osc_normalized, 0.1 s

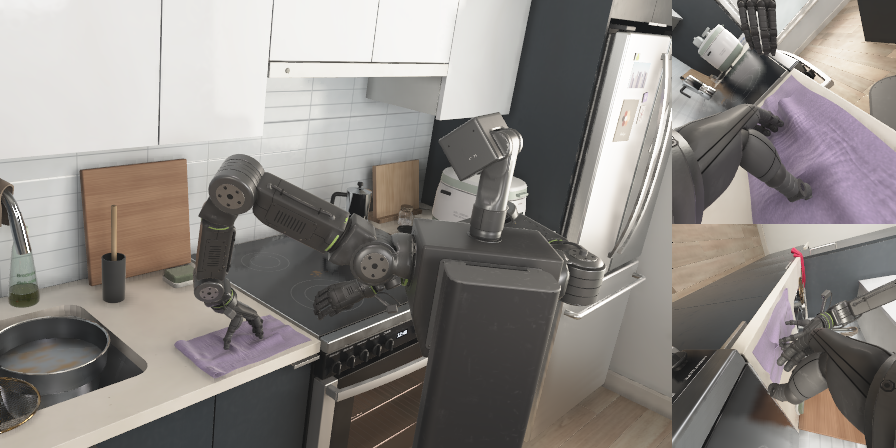R 323 281 974, 43 45 -78, -62 78 11, 26, tips 12 20 105, 18 58 106, 3 58 105, -10 59 102, -23 61 92. L 247 478 921, 2 -2 -100, -68 73 -2, 81, tips 13 8 103, 18 -89 104, 3 -89 105, -11 -90 102, -24 -88 86. Camera -1170 345 1739, 94 -4 -33, 0 -99 11

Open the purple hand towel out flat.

[0.000, 0.000, 0.000, 0.000, 0.000, 0.000, 0.36, 0.000, 0.000, 0.000, 0.000, 0.000, 0.000, 0.000, 0.000, 0.000, 0.000, 0.000, 0.000, 0.000, 0.000, 0.000, 0.013, -0.007, 0.062, 0.000, 0.000, 0.000, -0.97, 0.000, -0.023, 0.012, 0.000, 0.019, 0.006, -0.003, 0.006, -0.002, 0.000, 0.000, 0.000, 0.000, 0.007, 0.002]
